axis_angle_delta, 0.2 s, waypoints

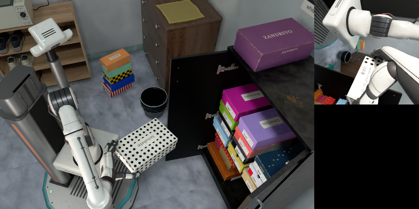R 335 -50 757, 47 73 -50, -84 54 0, 136, tips 22 -25 169, 30 159 170, 6 158 172, -17 164 163, -40 150 144. Base. Camera 635 -550 1870, -18 61 -77, 96 28 0

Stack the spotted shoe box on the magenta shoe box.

position: 0.0 0.0 0.1; rotation: 0.16 -0.83 -0.53 0.3; thumb: -0.6 3.1 0.6; index: 0.0 -2.1 0.6; middle: 0.0 -1.0 0.2; ring: 0.2 -1.1 0.4; little: 0.0 0.2 -0.1
base: -0.1 0.0 0.0
